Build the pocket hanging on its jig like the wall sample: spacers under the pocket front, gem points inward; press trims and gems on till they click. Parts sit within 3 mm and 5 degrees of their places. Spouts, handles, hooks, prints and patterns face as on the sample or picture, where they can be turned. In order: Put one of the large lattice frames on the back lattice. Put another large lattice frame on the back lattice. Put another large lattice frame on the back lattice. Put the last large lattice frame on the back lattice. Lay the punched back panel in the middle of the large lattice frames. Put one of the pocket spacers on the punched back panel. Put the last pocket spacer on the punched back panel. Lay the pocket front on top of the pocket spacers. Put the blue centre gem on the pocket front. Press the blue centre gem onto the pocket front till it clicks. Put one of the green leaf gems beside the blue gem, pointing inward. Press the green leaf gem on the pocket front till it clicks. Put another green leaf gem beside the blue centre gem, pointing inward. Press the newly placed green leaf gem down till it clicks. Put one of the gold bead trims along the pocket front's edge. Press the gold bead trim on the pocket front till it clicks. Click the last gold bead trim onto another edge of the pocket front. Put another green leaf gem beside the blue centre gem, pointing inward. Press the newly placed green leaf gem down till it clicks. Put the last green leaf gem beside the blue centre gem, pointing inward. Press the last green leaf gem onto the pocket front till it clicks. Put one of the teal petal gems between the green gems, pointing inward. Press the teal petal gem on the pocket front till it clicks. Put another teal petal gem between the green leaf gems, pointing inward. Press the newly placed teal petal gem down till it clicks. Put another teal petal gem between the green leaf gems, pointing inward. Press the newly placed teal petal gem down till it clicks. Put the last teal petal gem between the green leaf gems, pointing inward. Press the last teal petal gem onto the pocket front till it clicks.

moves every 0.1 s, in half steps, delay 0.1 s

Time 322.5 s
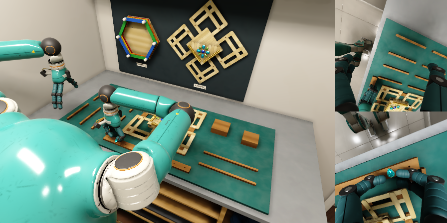C537 R446667416501600499425501567019t500481630i512517630m488517630e517612392 L387632449500600500509500600126t500588638i512414639m488413639e319576418

hold
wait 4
R502508501
R502518501
R502522501
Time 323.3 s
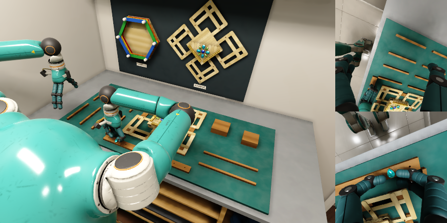C537 R446667416500600499426501567019t500481630i512517630m488517630e517613392 L387632449500600500509500600126t500588638i512414639m488413639e319576418

R500518503
hold
R500502500
R500500497498500499500t500505500i500496500m500496500
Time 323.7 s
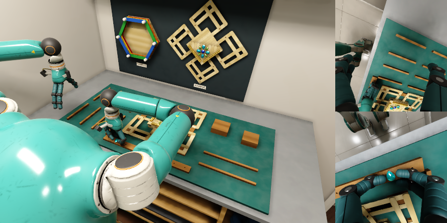C537 R446671416500600499426501567019t500481630i512517630m488517630e517615392 L387632449500600500509500600126t500588638i512414639m488413639e319576418

Rt500506500i500495500m500495500
R500500500
Rt500504500i500495500m500495500
Rt500499499i500495500m500500499
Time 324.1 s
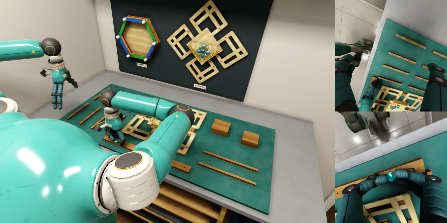C537 R446671416501600499426502567011t500485630i512513630m488514631e517615392 L387632449500600500509500600126t500588638i512414639m488413639e319576418

Ri500495500m500500499
Rt500501499i500500499m500498499
Rt500503498i500500499m500497499
hold
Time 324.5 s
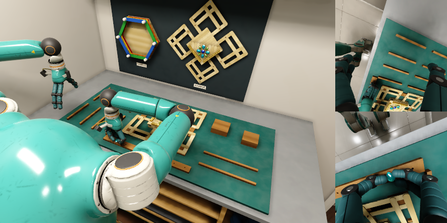C537 R446671416501600499426502567010t500484630i512510631m488514630e517615392 L387632449500600500509500600126t500588638i512414639m488413639e319576418

Rt500503499
hold
hold
R500496500
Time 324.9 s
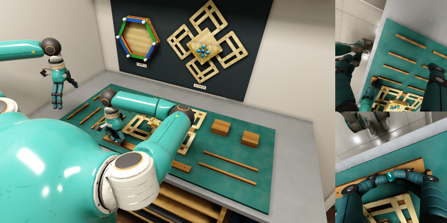C537 R446671416501600499426502567010t500485630i512510630m488514631e517615392 L387632449500600500509500600126t500588638i512414639m488413639e319576418

R500488500
R500480500500498500500
R500472500500490500500
R505458504502472501500
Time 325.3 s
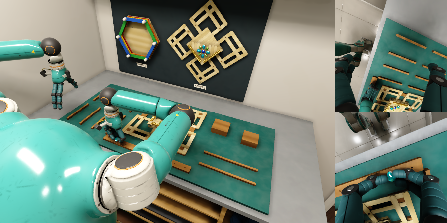C537 R446669416501600499425502566010t500485630i512510630m488514631e517613392 L387632449500600500509500600126t500588638i512414639m488413639e319576418

R511450509502454501500
R530462523500436500500
R551482535500424500500
R560494540500416500500
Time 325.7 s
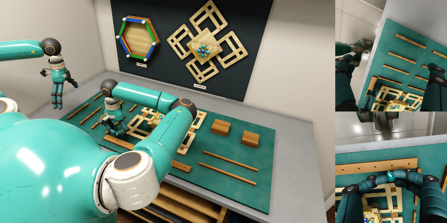C537 R448660418500600500411501545010t500485630i512510630m488514631e519608392 L387632449500600500509500600126t500588638i512414639m488413639e319576418

R559500542500414500500e533488483
R555500541502414501500e528488485
R555500541503414500500e526490485
R556500539501412498500
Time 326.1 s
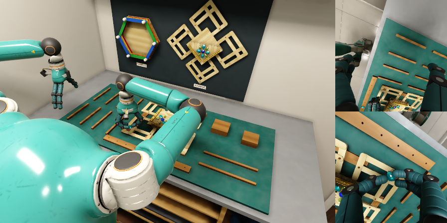C537 R462659427500600499403500477010t500485630i512510630m488514631e526605388 L387632449500600500509500600126t500588638i512414639m488413639e319576418

R556500539501412498500
R557500540503414500500
R561500543503414500500
R564500546501416498500
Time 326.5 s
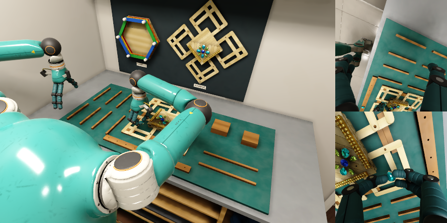C537 R475659436500600500436500423010t500485630i512510630m488514631e530605386 L387632449500600500509500600126t500588638i512414639m488413639e319576418

R565502547501420498500
R559510542501436498500
R548520533501454498500e500500500
R527524520500476500500
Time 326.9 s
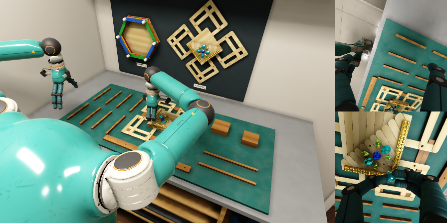C537 R488660446500600500488500401010t500485630i512510630m488514631e532604385 L387632449500600500509500600126t500588638i512414639m488413639e319576418

R509522508500492500500
R500516500
hold
hold
